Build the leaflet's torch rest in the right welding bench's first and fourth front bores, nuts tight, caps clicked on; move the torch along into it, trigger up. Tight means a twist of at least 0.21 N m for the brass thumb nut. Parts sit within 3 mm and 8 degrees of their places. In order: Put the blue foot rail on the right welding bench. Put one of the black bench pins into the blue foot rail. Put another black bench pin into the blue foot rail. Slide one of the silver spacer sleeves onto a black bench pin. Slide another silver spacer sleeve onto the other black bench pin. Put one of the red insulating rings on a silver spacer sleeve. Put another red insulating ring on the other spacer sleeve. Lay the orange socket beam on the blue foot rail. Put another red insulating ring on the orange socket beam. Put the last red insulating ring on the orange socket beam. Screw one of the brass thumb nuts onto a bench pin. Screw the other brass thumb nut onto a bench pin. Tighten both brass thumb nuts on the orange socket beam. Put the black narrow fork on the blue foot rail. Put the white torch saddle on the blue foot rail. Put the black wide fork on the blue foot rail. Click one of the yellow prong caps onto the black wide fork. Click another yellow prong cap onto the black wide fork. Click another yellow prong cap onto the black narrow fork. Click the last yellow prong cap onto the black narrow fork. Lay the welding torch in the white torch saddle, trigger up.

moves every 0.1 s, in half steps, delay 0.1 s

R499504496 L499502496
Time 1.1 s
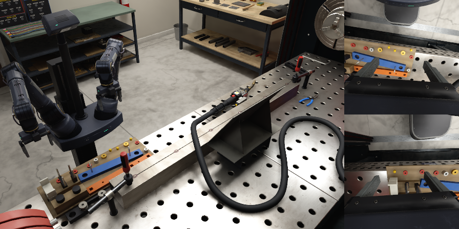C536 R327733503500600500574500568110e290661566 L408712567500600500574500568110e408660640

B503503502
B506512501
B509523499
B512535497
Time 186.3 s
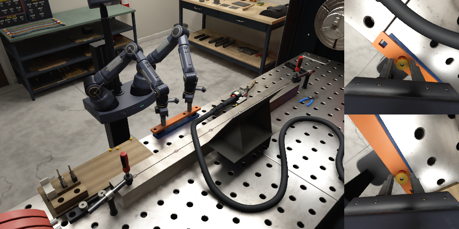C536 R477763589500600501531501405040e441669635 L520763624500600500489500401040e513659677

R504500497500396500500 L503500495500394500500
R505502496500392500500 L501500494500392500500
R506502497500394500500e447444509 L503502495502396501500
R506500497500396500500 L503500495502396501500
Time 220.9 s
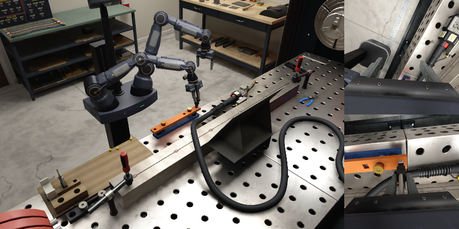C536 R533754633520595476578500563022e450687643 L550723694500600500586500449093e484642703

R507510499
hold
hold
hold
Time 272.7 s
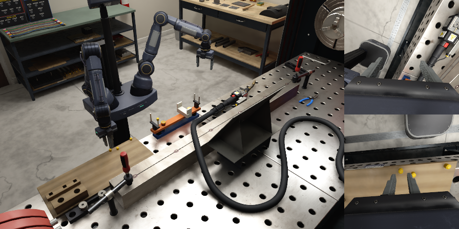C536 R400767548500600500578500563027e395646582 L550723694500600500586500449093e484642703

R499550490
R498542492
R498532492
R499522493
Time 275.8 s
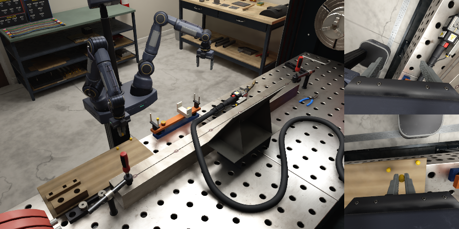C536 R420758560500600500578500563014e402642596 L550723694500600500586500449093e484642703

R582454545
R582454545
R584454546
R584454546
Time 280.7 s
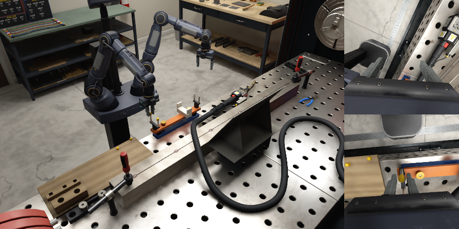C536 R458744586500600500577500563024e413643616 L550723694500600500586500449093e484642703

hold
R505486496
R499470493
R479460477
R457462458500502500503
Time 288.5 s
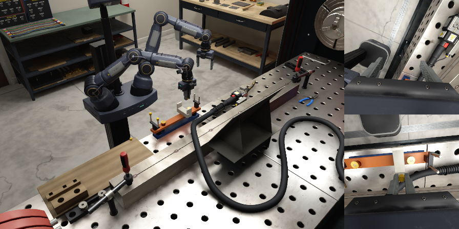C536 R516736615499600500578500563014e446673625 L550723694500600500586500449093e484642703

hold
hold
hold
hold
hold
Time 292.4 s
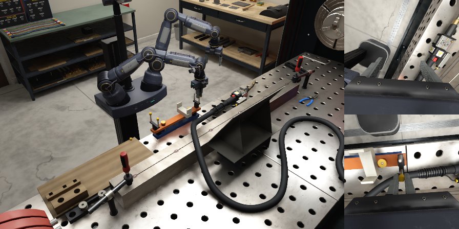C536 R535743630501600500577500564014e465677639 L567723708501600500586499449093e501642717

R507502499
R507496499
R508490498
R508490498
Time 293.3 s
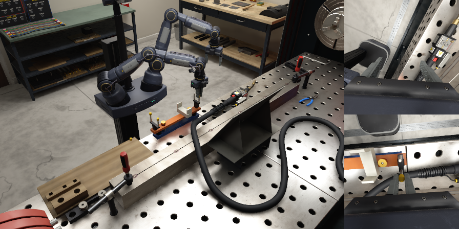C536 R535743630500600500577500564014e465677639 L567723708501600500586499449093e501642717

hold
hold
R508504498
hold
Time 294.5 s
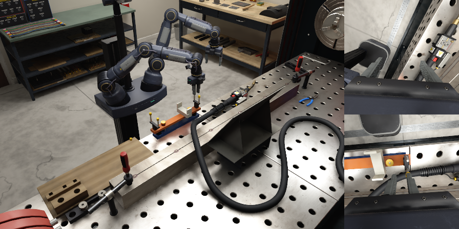C536 R528734628501600500577499564024e460669639 L567723708500600500586499449093e501642717

R406514468501500503500e393402548
R403518469
R402518466
R402518466
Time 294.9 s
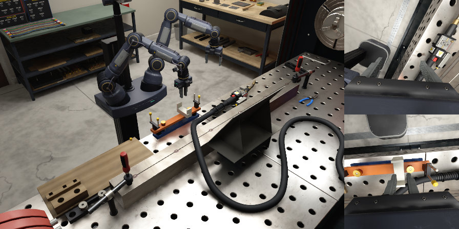C536 R507737622500600501577499564024e447654641 L567723708500600500586499449093e501642717

R401518463
R405520461
R410518456
R413518451499502502500e395452512
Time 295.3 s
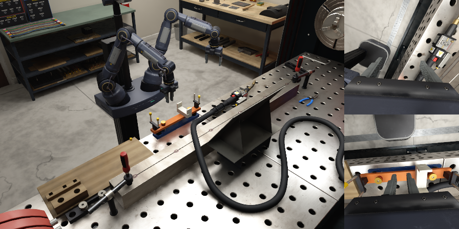C536 R485741614500600501577499564024e434645637 L567723708500600500586499449093e501642717

R416518446e396458510
R417518444e395460503
R420518439497500501500
R424518435497500501503
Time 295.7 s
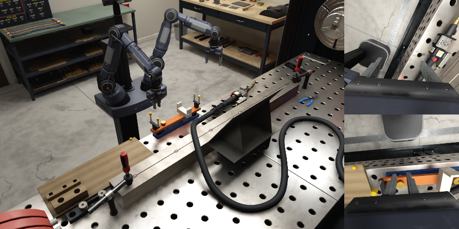C536 R465744603500600500577499563024e423640632 L567723708500600500586499449093e501642717

R425518429
R424518423
R425518421498502503500
R429518422496502503504
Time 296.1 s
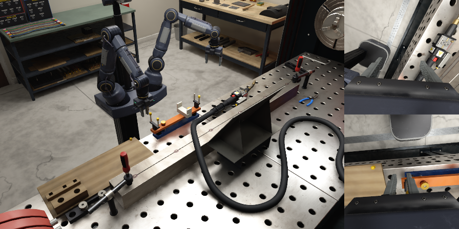C536 R448748589501600500577499564027e416638622 L567723708500600500586499449093e501642717

R425520417
R428522419
R439540429498502503500e446490495
R453556444e466494495
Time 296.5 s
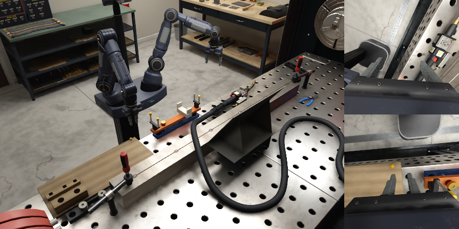C536 R432753574500600500578500563028e411639613 L567723708500600500586499449093e501642717

R476552466
R490536481
R500520488
hold
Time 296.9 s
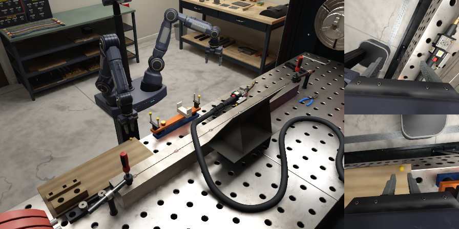C536 R427763570500600500578500563028e416643604 L567723708501600500586499449093e501642717

hold
R499500490
hold
hold
R499512490
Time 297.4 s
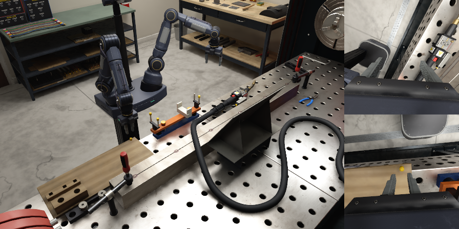C536 R427763570499600500578501563028e416643603 L567723708501600500586499449093e501642717

R499524493500500500500
R499540493
R499552493
R499552493499498502500
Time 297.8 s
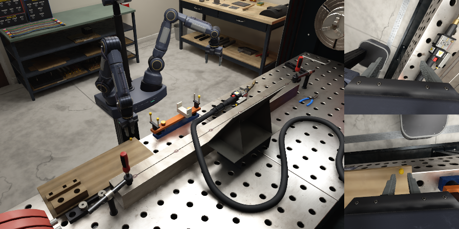C536 R427770570500600500578500563028e418646600 L567723708501600500586499449093e501642717

R499544493
R499532493500500500500
R499522493
R499514493
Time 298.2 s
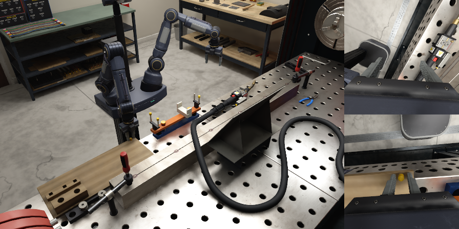C536 R427778571500600501577500563028e422651593 L567723707501600500586499449093e501642717

hold
R499502493
R499502493500500500472
hold
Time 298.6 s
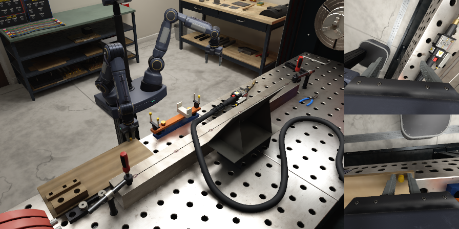C536 R427779571500600501577500564028e422652592 L567723708501600500586499449093e501642717

hold
hold
hold
hold
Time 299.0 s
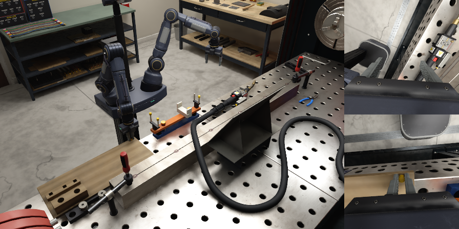C536 R427779571500600501577499564014e422652592 L567723708501600500586499449093e501642717

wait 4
R499502490
hold
hold
hold
R500488491
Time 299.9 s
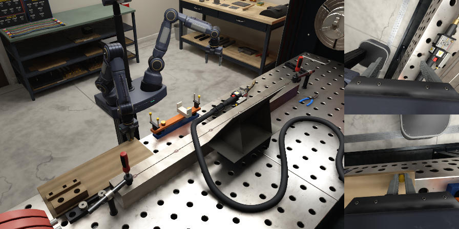C536 R427779570500600501577499564014e422652592 L567723708501600500586499449093e501642717

R502468492499500502500
R509442500
R519428511496500503500
R539436533
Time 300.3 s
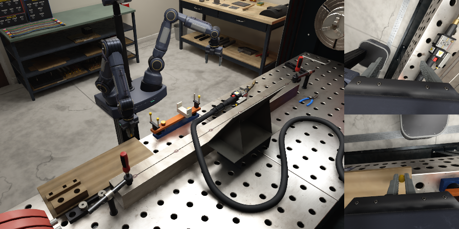C536 R428769571500600500577500564014e419647598 L567723707501600500586499449093e501642717

R558456555e454448614
R570468567e460456613
R576474572e458462607
R578476573500502500500e457468602
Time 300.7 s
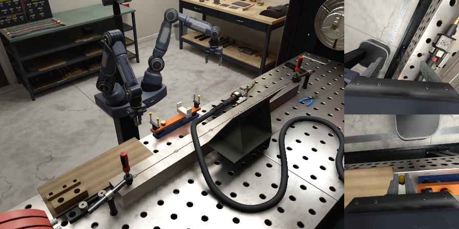C536 R441759585500600499577501564014e420641614 L567723708501600500586499449093e501642717

R579476572e455472596
R584476572e457476593
R585476566e461482586
R591476562e468486583
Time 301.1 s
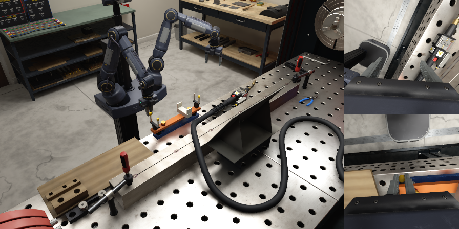C536 R458754602499600500578501563014e423640627 L567723708501600500586499449093e501642717

R596476558501500498500e473490577
R598476555e478494572
R599476553e483496568
R601478549e487500564
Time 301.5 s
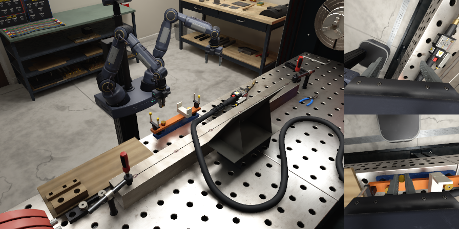C536 R478748615500600500578500563014e430643637 L567723708501600500586499449093e501642717

R600478547e491504561
R604476547e496506560
R604476544e501508556
R605478542e506512551
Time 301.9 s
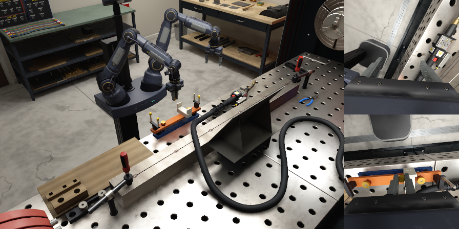C536 R499742626500600500578500563014e440649644 L567723708501600500586499449093e501642717

R604478540e509518546
R599478537e511518543
R593480531e508518539
R574484523e500508537
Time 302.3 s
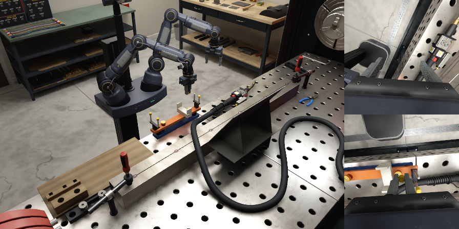C536 R519738635499600500578501563014e452660646 L567723708501600500586499449093e501642717

R557490516
R532494509
R515498502
hold
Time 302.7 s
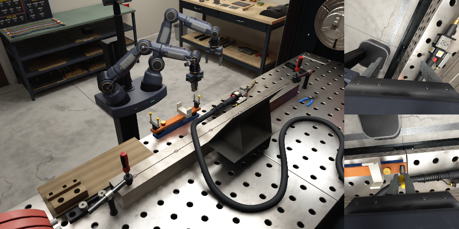C536 R528736638500600500578500563014e458667646 L567723708501600500586499449093e501642717

hold
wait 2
R508500498
R510500499
hold
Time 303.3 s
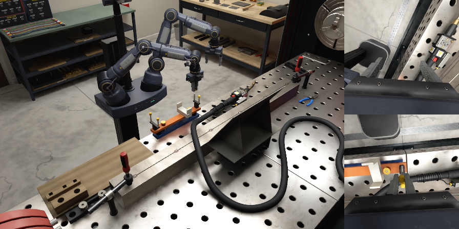C536 R529735638500600500578500563014e459668646 L567723708501600500586499449093e501642717

hold
hold
R505512498
R504522497
R504524497
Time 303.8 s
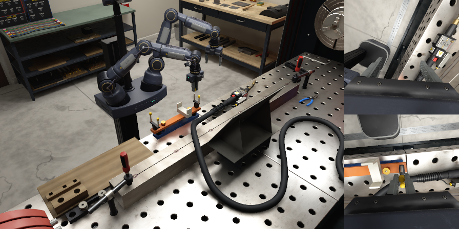C536 R529736638500600500578500563014e459668646 L567723708501600500586499449093e501642717

R504522497
R505520498
R505516498
hold
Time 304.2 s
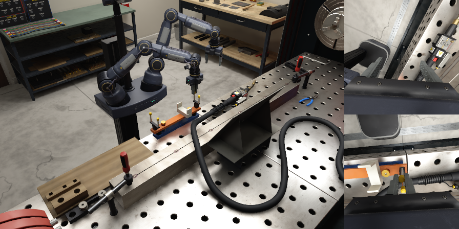C536 R528741638500600500578500563014e459669646 L567723708501600500586499449093e501642717

R506506497
hold
hold
R506506497
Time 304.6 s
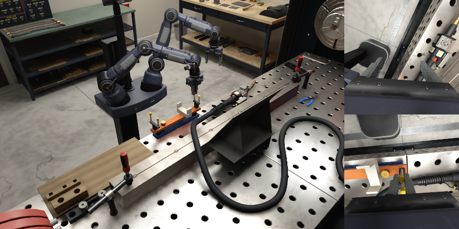C536 R528742638500600500578500563014e459669646 L567723708500600500586499449093e501642717

R506512497
R505516498
R505514498
R506510497
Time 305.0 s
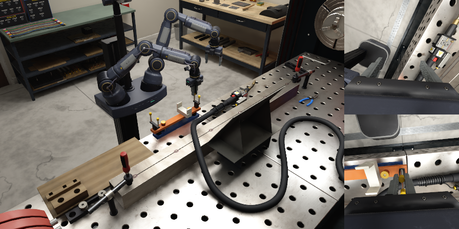C536 R528743639500600500578500563014e460669646 L567723708501600500586499449093e501642717

R507502495
R507494495
R506490497
R505490498
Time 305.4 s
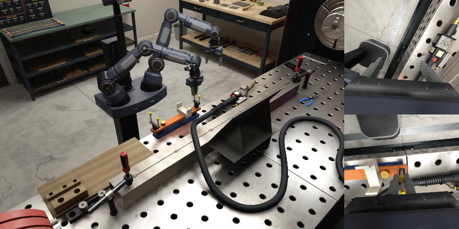C536 R528743638500600500578500563014e460669646 L567723708500600500586499449093e501642717

hold
hold
hold
R505504498
R505510498500500500510
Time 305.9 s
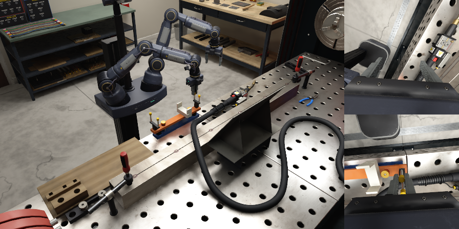C536 R528742638500600500578500563014e460669646 L567723708500600500586499449093e501642717

R505510498
hold
hold
hold
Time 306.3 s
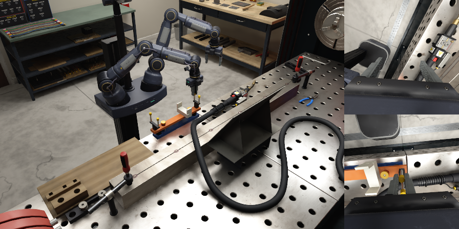C536 R528744639500600500578499563020e460669646 L567723708501600500586499449093e501642717

R506502497
R506500497
R505492498
R505482498
R505466498
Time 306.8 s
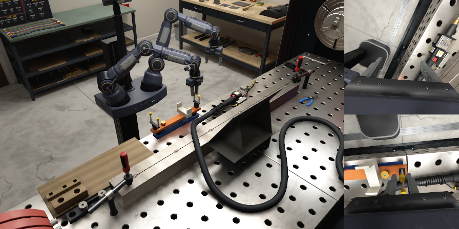C536 R528743638500600500578500563024e460669646 L567723708500600500586499449093e501642717

R506454497
R508460498
R508476498
R505488498
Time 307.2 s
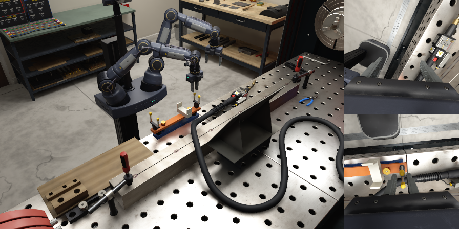C536 R528735638500600500578500563024e458667645 L567723708501600500586499449093e501642717

hold
hold
hold
B500503500
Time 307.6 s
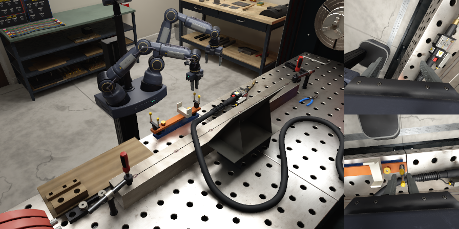C536 R528733638500600500578500563024e458667645 L567723708501600500586499449093e501642717

B500512500
B500525500
B501539500
B501549501
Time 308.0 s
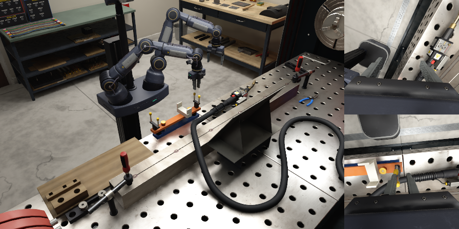C536 R533733643501600500578499563024e462667648 L572723712501600500586499449093e505642720

B501555501
B501559500
B501560500
B501560501
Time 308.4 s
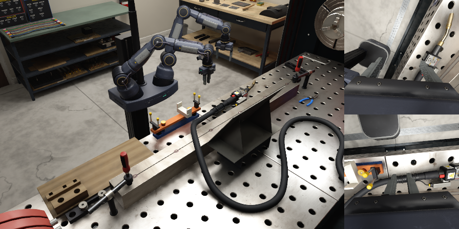C536 R552733658501600500577499563024e480667662 L591723727501600500586499449093e523642735

B501553501
B501545500
B501534500
B500521500
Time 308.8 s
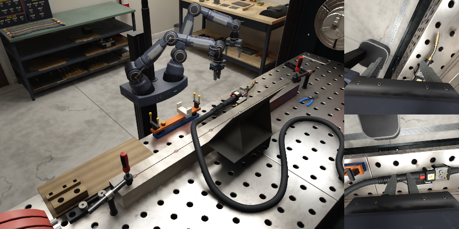C536 R571734672500600500577500563024e499667677 L610723741500600500586500449093e542642749

hold
hold
hold
hold
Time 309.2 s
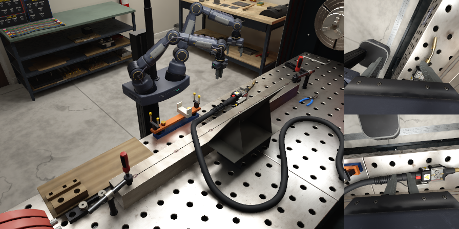C536 R573733674500600500577500563024e503666680 L611723743501600500586499449093e545642753

R506502497500498500503 L504504493500500500500
R503504490500492500500 L505508482500502500500
R503508483500484500506 L509518468500504500500
R503516474500470500500 L515534449502508501500
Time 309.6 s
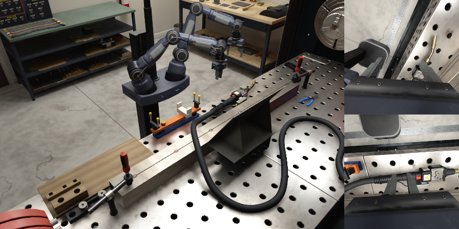C536 R573734673500600500575499567025e502666680 L612724741501600499586499449093e546642752

R501522466500458500505 L520544428502512501500
R502524460500452500500 L524552417502514501500
R502524460499450502504 L525554411500514500500
R500524459499450502500 L526556409499514502500
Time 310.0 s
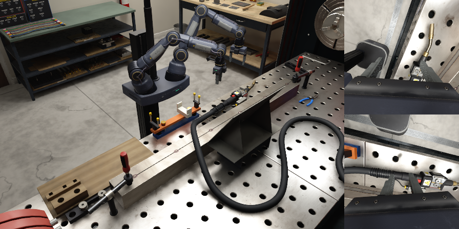C536 R572738666500600501550499587039e503666675 L616734725501600500581500441093e555646751

R500524459500452500505 L525554411499514502500
R500522459500452500500 L525554411500514500500
R501524457500450500504 L526554409498514499500
R502524460500450500500 L526552413498512499500
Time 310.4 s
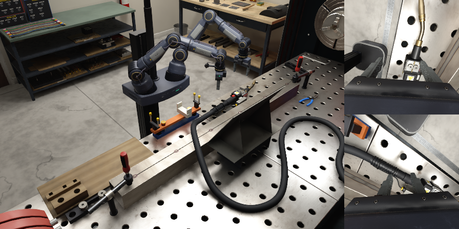C536 R570743657500600501515499599048e503666668 L620746706500600501574500433093e570655744

R500524459498450499505 L522548420500512500500
R500524459498450499500e467458509 L518536439500510500500
R501524457500450500504e468462507 L515524458
R501524457499450502500 L510510478498502499500
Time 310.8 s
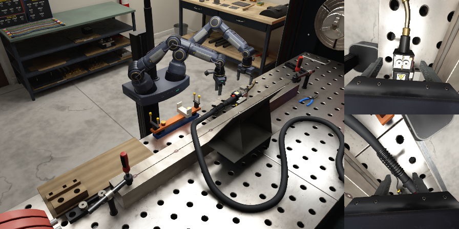C536 R569749649500600500477500597057e503667661 L624755692500600501569501428093e579664734

R501524457500450500504
R502524460500450500500
R501522462500456500500
R503518470498466499500
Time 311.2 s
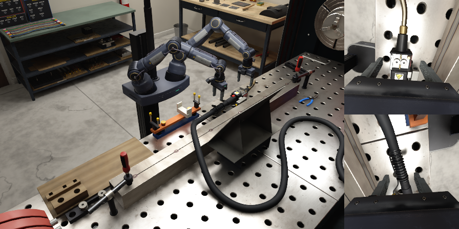C536 R568754641500600500443499582061e504670654 L624755690500600500569500427093e580665733

R504512477498476499500
R505506487
R507502492500498500503
hold
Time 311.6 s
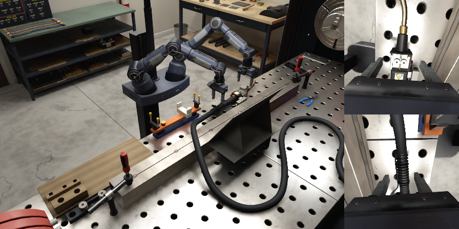C536 R567756637500600500432500573061e504671650 L624755690500600500569500427093e580665733

hold
hold
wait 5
L503500495
hold
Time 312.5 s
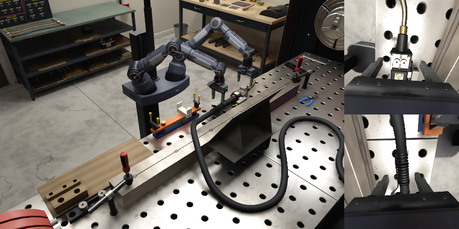C536 R567756637500600500432500573064e504671650 L624755690500600500569500427093e580665733

hold
hold
R506514497 L505512496
R505530498 L506528497
